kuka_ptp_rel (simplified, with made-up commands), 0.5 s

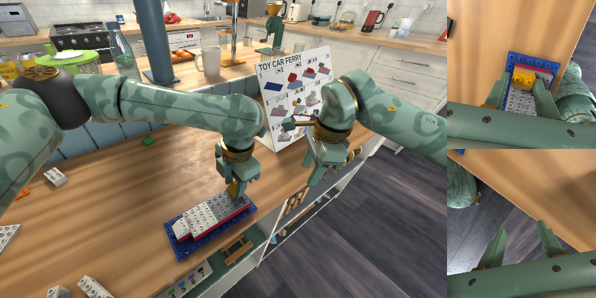R joints 95 33 -73 96 -143 128 101, 550 -154 81, 0 0 -100, 100 8 0, 48. L joints 113 18 -101 100 125 -96 64, 493 35 53, 0 0 -100, -72 -69 -1, 38. Torso joints 196. Base. Head 10 42. Camera 215 15 434, 73 13 -67, 17 -98 0

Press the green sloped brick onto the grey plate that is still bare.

R: PTP_REL {A1 -0.14, A2 -0.16, A3 -0.08, A4 -0.27, A5 -0.05, A6 -0.13, A7 -0.04}
L: PTP_REL {A1 5.65, A2 4.18, A3 1.26, A4 -0.62, A5 7.69, A6 -4.30, A7 4.91}
L: GRIP(48.4)
SET_torso({t1 0.9})
